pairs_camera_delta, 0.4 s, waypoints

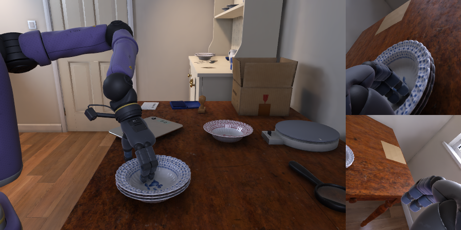R -403 -94 430, 0 95 31, 69 22 -69, 83, tips 17 -11 104, 26 92 107, 7 92 107. L -82 125 582, 1 95 31, -65 -23 73, 59, tips 17 -3 106, 26 -78 107, 7 -78 107. Camera 331, 0 -95 -31

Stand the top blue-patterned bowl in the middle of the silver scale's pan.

R: position x=+0 y=+0 z=+0 rotation rx=+0.0 ry=+0.0 rz=-0.1 | L: position x=-1 y=-5 z=+1 rotation rx=+1.0 ry=-0.2 rz=+0.7 grip=-4 thumb thumb_x=+0 thumb_y=-3 thumb_z=+0 index index_x=+0 index_y=+3 index_z=+0 middle middle_x=+0 middle_y=+3 middle_z=+0
